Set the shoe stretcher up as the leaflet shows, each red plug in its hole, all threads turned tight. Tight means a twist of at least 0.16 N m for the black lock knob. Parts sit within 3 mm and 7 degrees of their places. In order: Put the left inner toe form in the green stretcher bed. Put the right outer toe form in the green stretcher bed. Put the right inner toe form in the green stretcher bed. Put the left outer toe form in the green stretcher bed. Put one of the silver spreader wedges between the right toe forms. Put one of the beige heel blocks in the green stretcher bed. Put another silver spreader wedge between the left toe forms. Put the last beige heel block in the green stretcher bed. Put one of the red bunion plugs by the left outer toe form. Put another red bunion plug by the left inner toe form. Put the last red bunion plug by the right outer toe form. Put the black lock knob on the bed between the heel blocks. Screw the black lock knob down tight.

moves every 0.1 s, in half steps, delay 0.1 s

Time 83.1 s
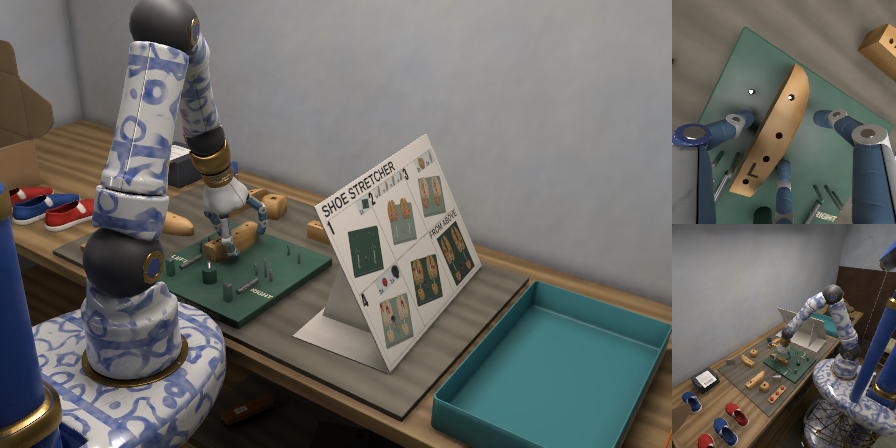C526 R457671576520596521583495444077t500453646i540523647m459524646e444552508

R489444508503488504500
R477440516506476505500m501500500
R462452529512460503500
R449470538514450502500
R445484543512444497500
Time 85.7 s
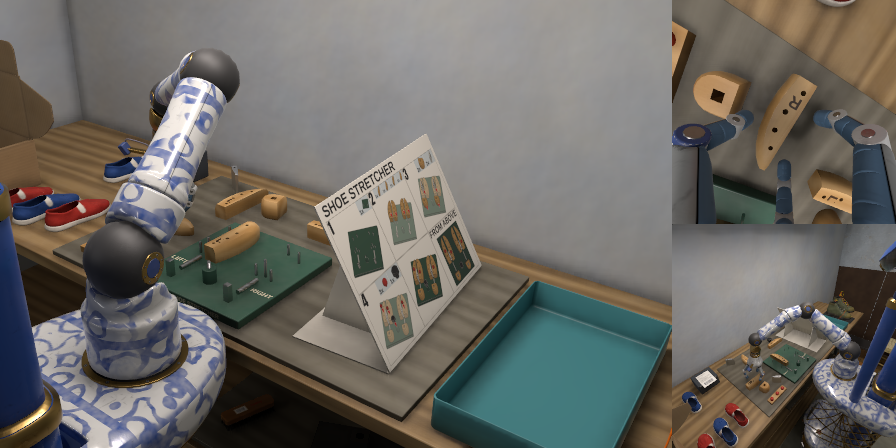C526 R410669610486598510556500583077t500453646i540523647m460524646e454578537

R500538500
R500530500
R501522498
R500510500
R500502500
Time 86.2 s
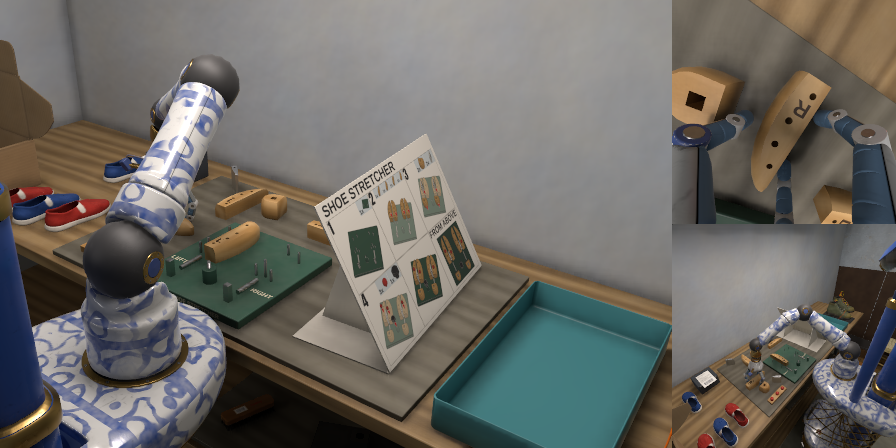C526 R410678610486599510556500583077t500453646i540523647m460524646e453581539

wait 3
Rt500503500i497499500m502498500
Rt500505500i496497500m504497500
Ri496497500m504497500
Rt500505500i496497500m504498500
Rt500504500i495498500m504498500
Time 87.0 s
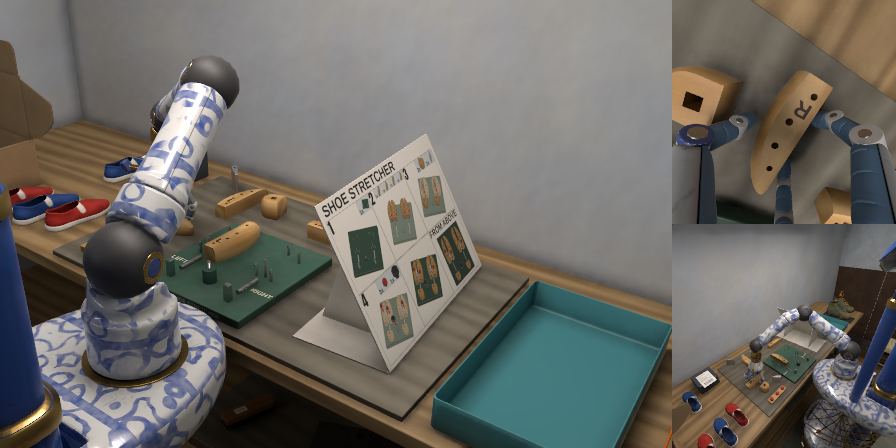C526 R410678610486599510556499583069t500458646i537521647m463521646e453581540

Rt500504500i495498500m504498500
Rt500504500i495498500m504498500
Rt500504500i495497500m504498500
Rt500504500i495497500m504497500
Rt500501500i495497500m504497500
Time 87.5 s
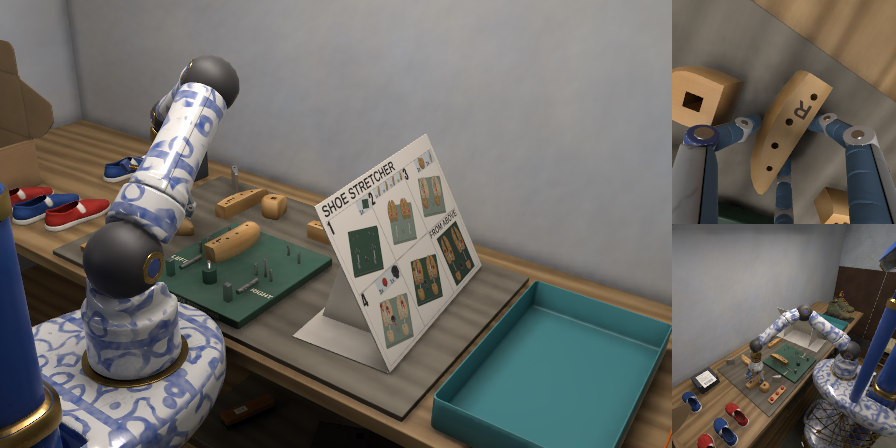C526 R410678610486599510556499583056t500463646i530518647m468518647e453581540

Rt500499500i500499500m504497500
Rm504497500
Rm504497500
Rm505497500
Rt500503500i496497499m502498499
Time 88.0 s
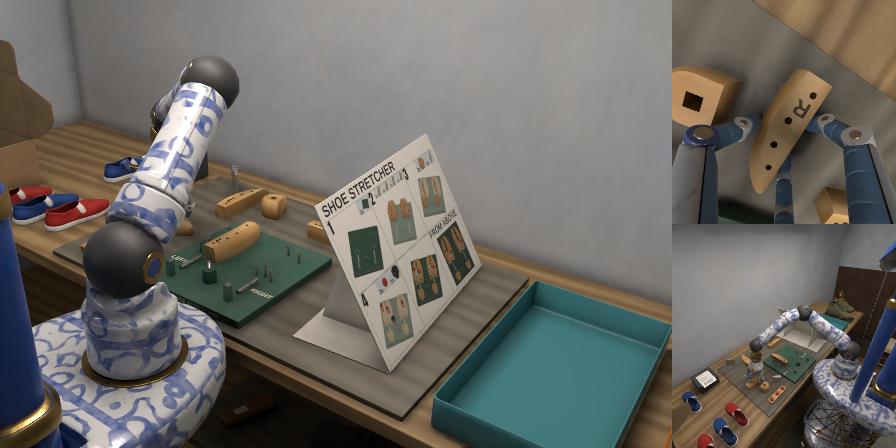C526 R410678610486599510556499583053t500462647i529517647m473516647e453581540

Rt500507499i491495498m505496498
Rt500508498i490494497m506496497
Rt500509498m507495498
Rt500509498i496494498
Ri498494499m503494499
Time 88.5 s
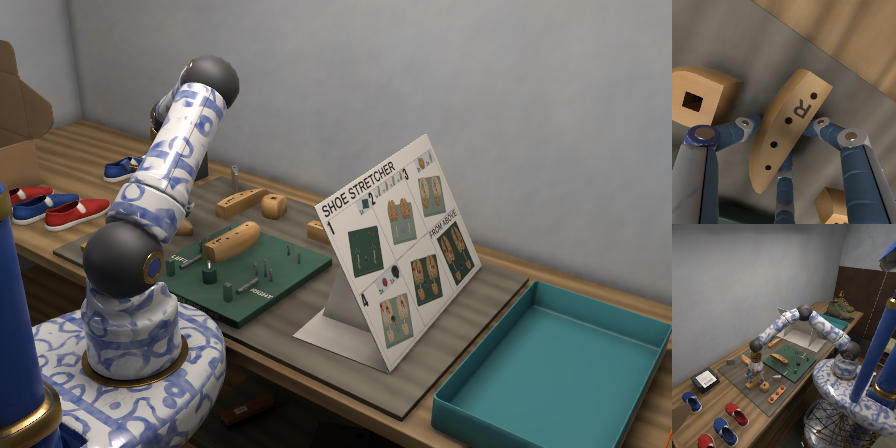C526 R410678610486599510556499583044t500463646i522515646m478515646e453581540

Rt500508498
R500496500
R501480498i499493498m501493498
R506458496500498500500
R520440485501488498500
R539432474499476497500i500494499m500494499
